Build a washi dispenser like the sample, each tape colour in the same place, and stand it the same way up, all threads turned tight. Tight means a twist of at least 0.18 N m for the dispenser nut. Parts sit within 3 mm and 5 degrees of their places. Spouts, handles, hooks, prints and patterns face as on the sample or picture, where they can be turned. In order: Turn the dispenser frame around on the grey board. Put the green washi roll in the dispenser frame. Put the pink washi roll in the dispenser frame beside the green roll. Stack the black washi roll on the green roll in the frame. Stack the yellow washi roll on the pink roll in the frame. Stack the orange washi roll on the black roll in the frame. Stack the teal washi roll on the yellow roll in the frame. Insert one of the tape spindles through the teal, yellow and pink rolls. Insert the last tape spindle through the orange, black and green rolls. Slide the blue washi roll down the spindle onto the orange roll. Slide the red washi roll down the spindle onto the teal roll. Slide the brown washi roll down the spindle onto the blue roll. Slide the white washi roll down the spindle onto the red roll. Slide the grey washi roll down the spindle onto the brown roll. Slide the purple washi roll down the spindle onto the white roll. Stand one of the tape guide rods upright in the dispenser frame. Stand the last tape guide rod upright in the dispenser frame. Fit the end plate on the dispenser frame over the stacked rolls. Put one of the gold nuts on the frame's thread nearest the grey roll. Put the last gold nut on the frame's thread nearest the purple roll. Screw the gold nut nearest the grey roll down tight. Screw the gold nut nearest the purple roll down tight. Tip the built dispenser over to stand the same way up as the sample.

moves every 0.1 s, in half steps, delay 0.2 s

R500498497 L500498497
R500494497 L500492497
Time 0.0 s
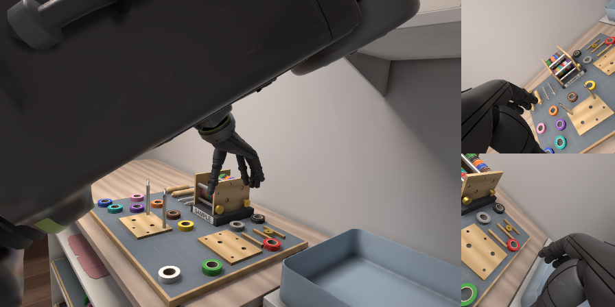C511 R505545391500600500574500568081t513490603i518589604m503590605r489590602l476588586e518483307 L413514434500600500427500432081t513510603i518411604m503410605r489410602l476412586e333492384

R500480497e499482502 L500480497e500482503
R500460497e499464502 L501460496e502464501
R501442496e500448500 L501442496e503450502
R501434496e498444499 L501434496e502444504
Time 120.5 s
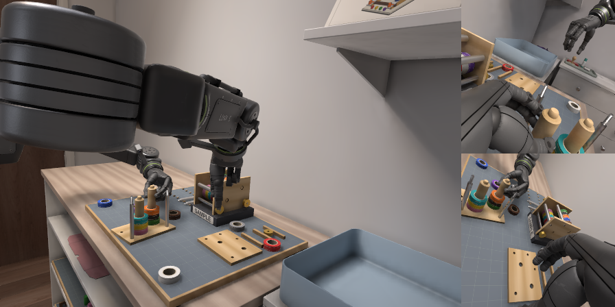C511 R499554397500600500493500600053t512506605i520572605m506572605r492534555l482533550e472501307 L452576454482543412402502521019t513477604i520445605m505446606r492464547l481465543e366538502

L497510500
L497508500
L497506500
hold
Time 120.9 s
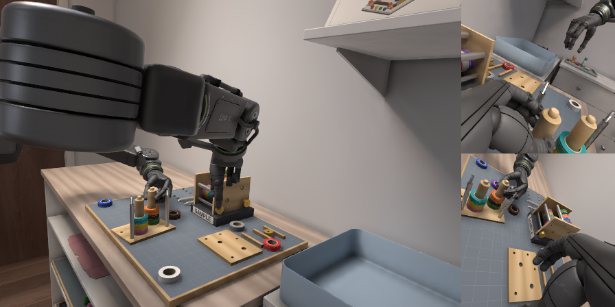C511 R499554397500600500493500600053t512506605i520572605m506572605r492534555l482533550e472501307 L451577454482543411402502521019t513477604i520445605m505446606r492464547l481465543e366539501

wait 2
Lt500494499i499503499m500504499
Lt500498500i500501500m500501500
Lt500501500i500499500m500499500
Lt500501500i500498500m500499500
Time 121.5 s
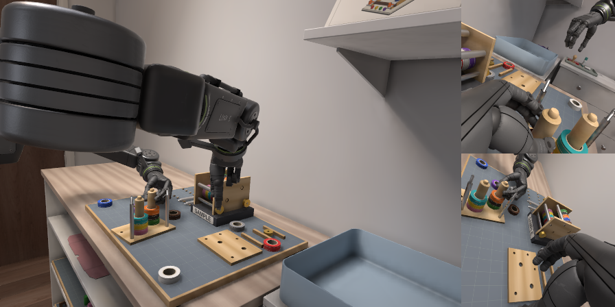C511 R499554397500600500493500600053t512506605i520572605m506572605r492534555l482533550e472501307 L452578454482543412402502521019t513477604i520446605m505445606r492464547l481465543e366539501

Lt500501500i500498500m500498500
Lt500502500i500497500m500497500
Lt500505500i500494500m500493500r500501501l500500501
L498500499t500511500i500489500m500489499
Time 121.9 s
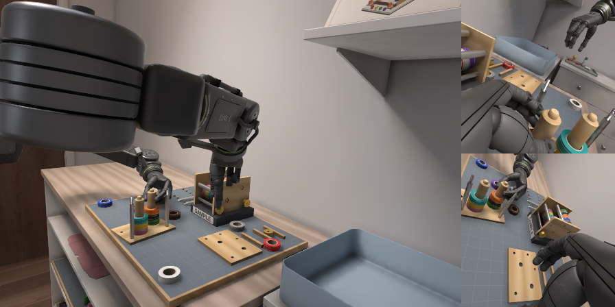C511 R499554397500600500493500600053t512506605i520572605m506572605r492534555l482533550e472501307 L451578454482543412402502521023t513479604i520443605m505443606r492464547l481465543e366539501

Lt500513500i500487500m500487499r500502505l500501503
Lr500501504l501502505
hold
Lr500499503
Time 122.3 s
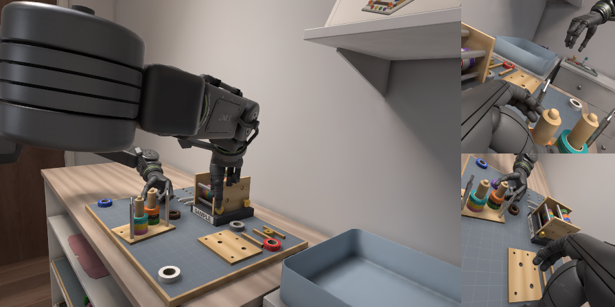C511 R499554397500600500493500600053t512506605i520572605m506572605r492534555l482533550e472501307 L452578453482543412402502521047t512490605i520431605m505431605r492466550l481466545e366539501

Ll500500501
Lr500500502l500500501
Lm501500500
Lr500500501
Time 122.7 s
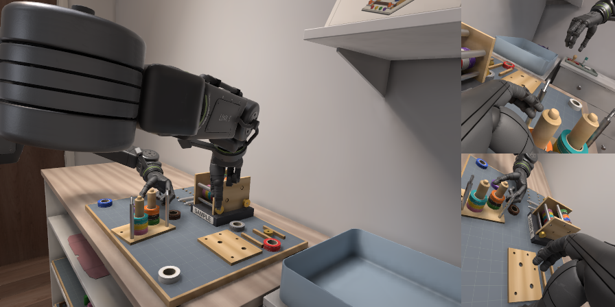C511 R499554397500600500493500600053t512506605i520572605m506572605r492534555l482533550e472501307 L452578453482543412402502521053t512494604i520428605m505428605r492465554l482467549e366539501

L497498500r500500501
L496496505
L499494512r500501501
L501490523e506488505
L504484532e510484507
L501474536501500498500
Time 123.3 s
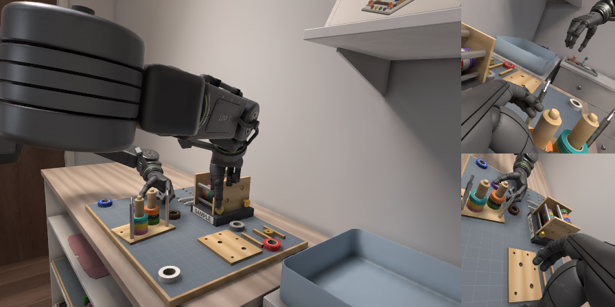C511 R499554397500600500493500600053t512506605i520572605m506572605r492534555l482533550e472501307 L452578454482543412402502521053t512494604i520428605m506428605r492466555l482467550e367538501

L496466536504500498500
L479460532512502497500
L459462532522504494500
L440472535533506492500
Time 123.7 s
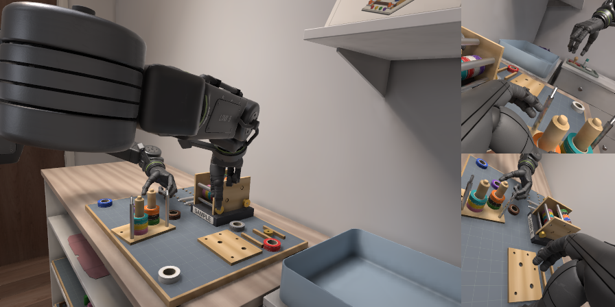C511 R499554397500600500493500600053t512506605i520572605m506572605r492534555l482533550e472501307 L452574460482544412402503521053t512494604i520428605m506428605r492466555l482467550e366535504

L426480538540506489500
L416488538544506487500e421444534
L413492538547506487500
L411494537547508487500
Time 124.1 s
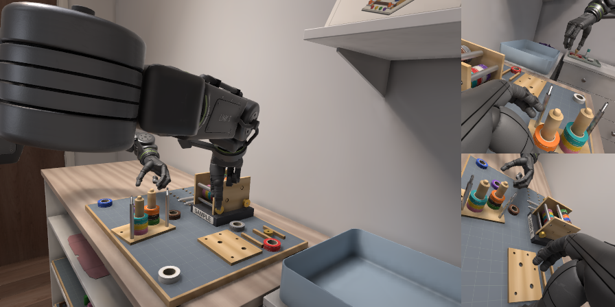C511 R498554397500600500493500600053t512506605i520572605m506572605r492534555l482533550e472501307 L443570466482560422403503524053t512494604i520428605m506428605r492466555l482467550e355527509

L411494537547508487500
L411496537547508487500
L411502537548508488500
L411520537548508488500
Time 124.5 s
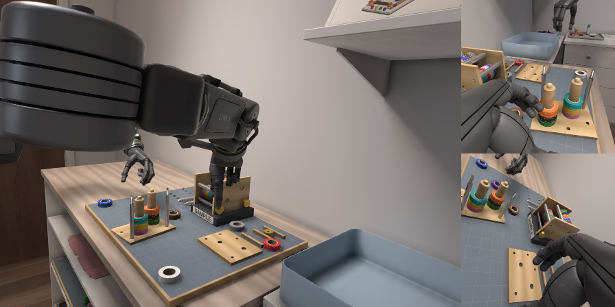C511 R498554397500600500493500600053t512506605i520572605m506572605r492534555l482533550e472501307 L430570473486579440404504528053t512494604i520428605m506428605r492466555l482467550e341519512

L411540537548506488500
L414564537545506488500
L419578533543506489500
L434570526536506491500
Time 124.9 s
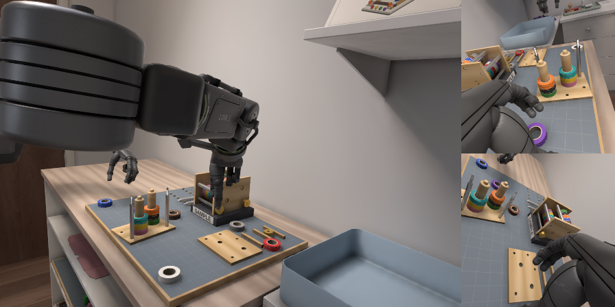C511 R498554397500600500493500600053t512506605i520572605m506572605r492534555l482533550e472501307 L416574479490593464405502532053t512494604i520428605m506428605r492466555l482467550e327514511

L453554518526504494500
L473532510
L486516505e497494500
hold
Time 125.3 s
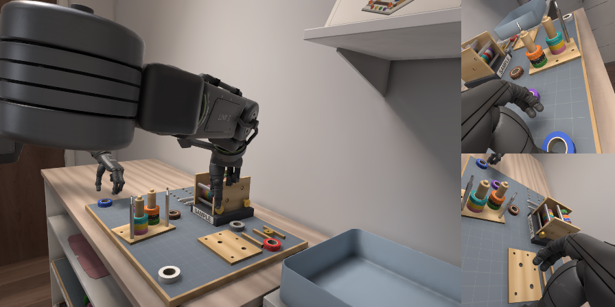C511 R498554397500600500493500600053t512506605i520572605m506572605r492534555l482533550e472501307 L406585484494598482406501535053t512494604i520428605m506428605r492466555l482467550e320514509

hold
hold
hold
hold
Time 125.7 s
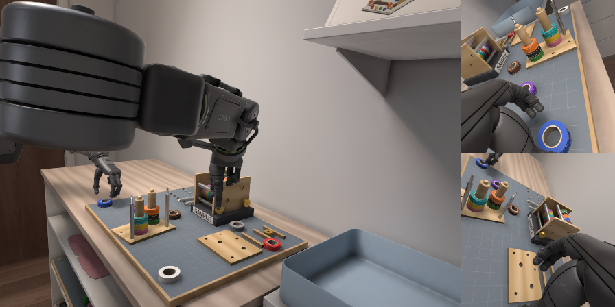C511 R498554397500600500493500600053t512506605i520572605m506572605r492534555l482533550e472501307 L405587485494598484406500535053t512494604i520428605m506428605r492466555l482467550e320513509

L498508499
L500518497
L500532497
L501538498501502498500
L498534499
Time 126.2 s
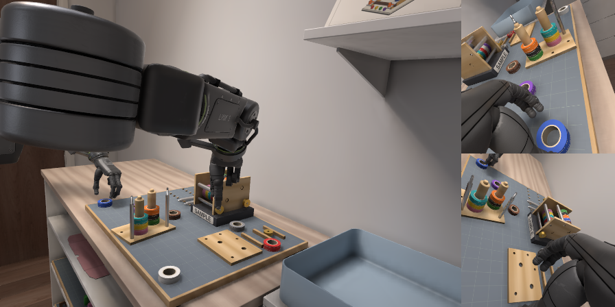C511 R498554397500600500493500600053t512506605i520572605m506572605r492534555l482533550e472501307 L405588485494598484406500535053t512494604i520428605m506428605r492466555l482467550e321514509

L498522499
L498512499500500500500
hold
hold
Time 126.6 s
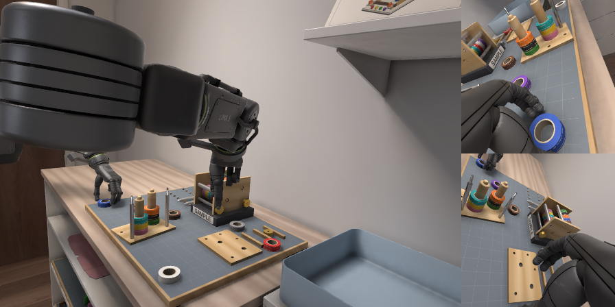C511 R498554397500600500493500600053t512506605i520572605m506572605r492534555l482533550e472501307 L406593485494599484407501536053t512494604i520428605m506428605r492466555l482467550e322516509

hold
hold
Lt500495500i500505500m500505500
hold
Lt500495500i500505500m500505500
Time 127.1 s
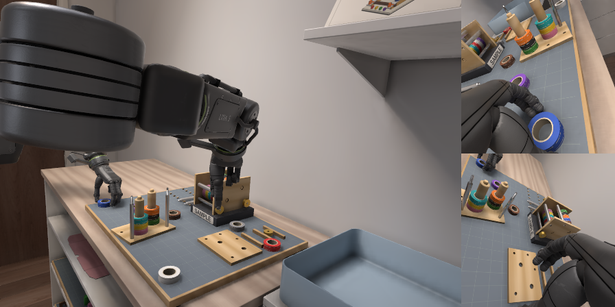C511 R498554397500600500493500600053t512506605i520572605m506572605r492534555l482533550e472501307 L406594485494598484407500536051t512493604i520429605m506429605r492466555l482467550e322516509

Lt500496500i500505500m500505500
Lt500496500i500505500m500505500
Lt500496500i500505500m500505500
Lt500498500i500501500m499500500
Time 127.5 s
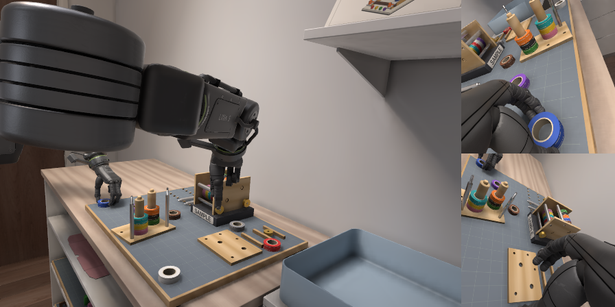C511 R498554397500600500493500600053t512506605i520572605m506572605r492534555l482533550e472501307 L406594485494598484407500536040t513488605i520436605m506436605r492466555l482467550e322516509

Lt501493499i499502499m500501499r500500499
Lt501488498i499504499m500504499r500500497l500500498
Lt501487498m500505499l501500498
L498494499i500507500m500507499
L500484497r500500498l501499498
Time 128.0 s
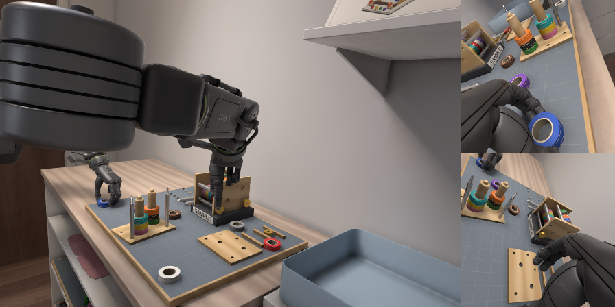C511 R498554397500600500493500600053t512506605i520572605m506572605r492534555l482533550e472501307 L406594485494598484407500536038t513486604i520436605m505436605r492466554l482467549e322516509

L511468491500496500500i499507499r500500498l500500498
L528452478500494500500r500500498l500500498
L549436466500488500500t500488498r500500498l500500498
L568424451500486500500
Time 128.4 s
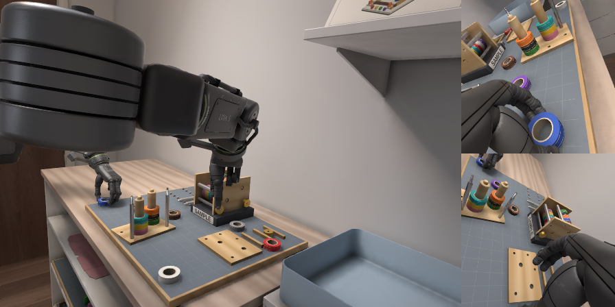C511 R498554397500600500493500600053t512506605i520572605m506572605r492534555l482533550e472501307 L406591484494598484406500535038t513487604i520437605m506436605r492466551l482466546e322515510

L580418444500482500500r499500498l500500498
L586414439500480500500
L587414437501480498500
L589416436500478500500i500506499r500499499l500499499
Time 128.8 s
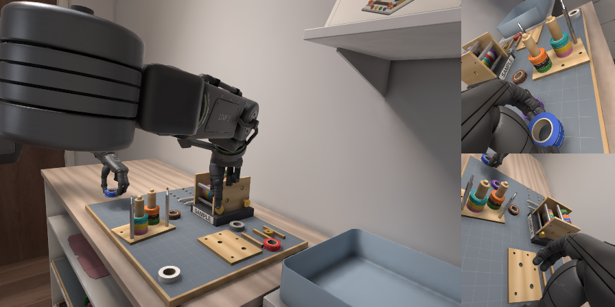C511 R498554397500600500493500600053t512506605i520572605m506572605r492534555l482533550e472501307 L417579477495598483404500528038t513487604i520437605m506436605r492466549l482466544e331515512

L591424433500478500500e610498508
L598436430498476499500e622498502
L599454428500476497500
L599472428500478497500
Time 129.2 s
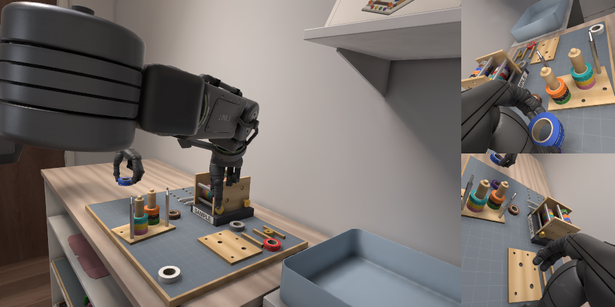C511 R498554397500600500493500600053t512506605i520572605m506572605r492534555l482533550e472501307 L432567467496599483401499517038t513487604i520437605m506436605r492466548l482465543e347515514

L587486437500480497500
L565494451498484499500r500499499
L541498468
L519500484500494500500
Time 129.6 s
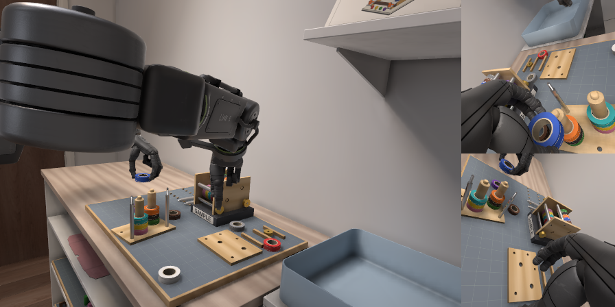C511 R499554397500600500493500600053t512506605i520572605m506572605r492534555l482533550e472501307 L447562456499599483400500505038t513487604i520437605m506436605r492466548l482465543e366517510

hold
hold
hold
hold
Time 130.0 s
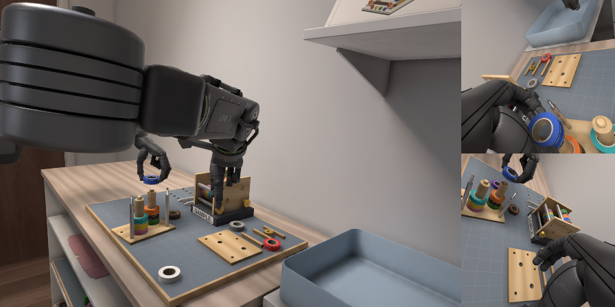C511 R498554397500600500493500600053t512506605i520572605m506572605r492534555l482533550e472501307 L451562453499598483400500501038t513487604i520437605m506436605r492465547l482465543e369518509

L497504500
L497510500
L497518500
L497524500
L498526499
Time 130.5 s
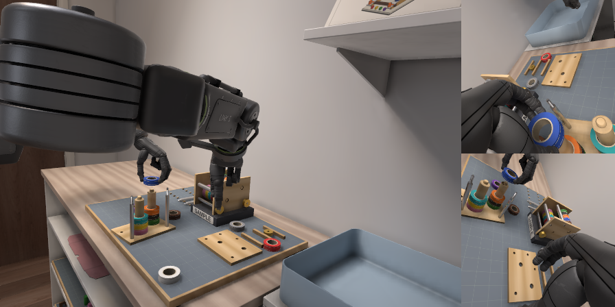C511 R499554397500600500493500600053t512506605i520572605m506572605r492534555l482533550e472501307 L451564453499598483400500501038t513487604i520437605m506436605r492465547l482465543e369519509

L498524499
L498522499
L497522500
L497526500
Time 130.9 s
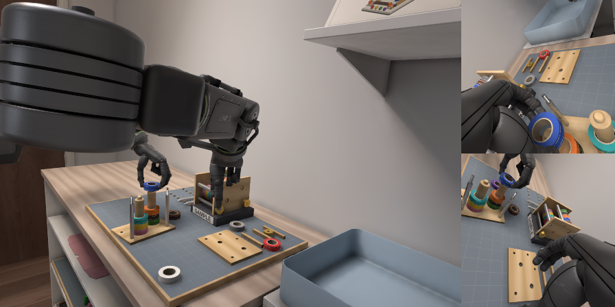C511 R499554397500600500493500600053t512506605i520572605m506572605r492534555l482533550e472501307 L452568453499598483400500501038t513487604i520437605m506436605r492465547l482465543e369521508

L497532500
L497540500
L497546500
L497544500e499518494
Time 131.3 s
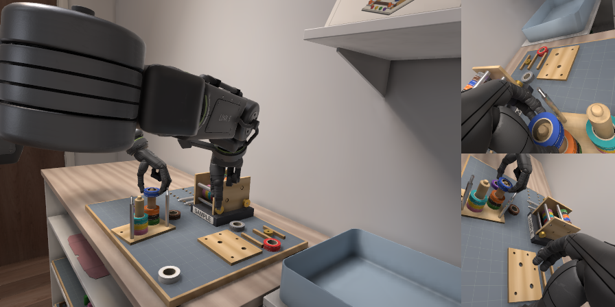C511 R499554397500600500493500600053t512506605i520572605m506572605r492534555l482533550e472501307 L452573453499598483400500501038t513487604i520437605m506436605r492465547l482465543e369524507

L497536500
L497526500
L497518500
L498510499
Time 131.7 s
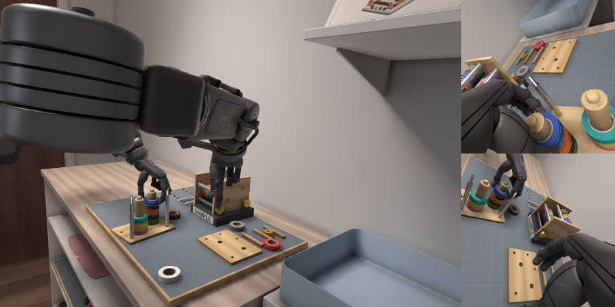C511 R499554397500600500493500600053t512506605i520572605m506572605r492534555l482533550e472502307 L452579453499598483400500501038t513487604i520437605m506436605r492465547l482465543e368527507

hold
hold
L497500500
hold
